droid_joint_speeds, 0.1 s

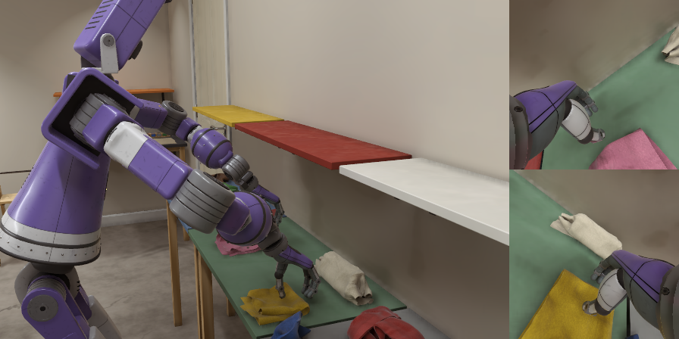R joints 69 54 -88 102 23 -51 73, 471 -218 30, -4 0 -100, 100 0 -4, 46, tips 15 16 124, 21 77 126, 4 77 125, -13 78 121. L joints 95 43 -113 89 36 -41 78, 558 201 68, 0 1 -100, -100 3 0, 36, tips 15 -21 125, 21 -73 125, 4 -72 126, -12 -73 121. Torso joints 492. Base. Camera 17 -1287 605, 31 93 -22, 95 -32 -2

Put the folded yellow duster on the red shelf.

[-0.07, -0.06, 0.00, -0.12, -0.06, 0.07, 0.02, 0.52, 0.000, 0.000, 0.000, 0.000, 0.000, 0.000, 0.000, 0.000, 0.000, 0.000, 0.000, 0.000, 0.00, 0.00, 0.00, 0.00, 0.00, 0.00, 0.00, 0.62, 0.000, 0.000, 0.000, 0.000, 0.000, 0.000, 0.000, 0.000, 0.000, 0.000, 0.000, 0.000, 0.000, 0.000, 0.000, 0.00]
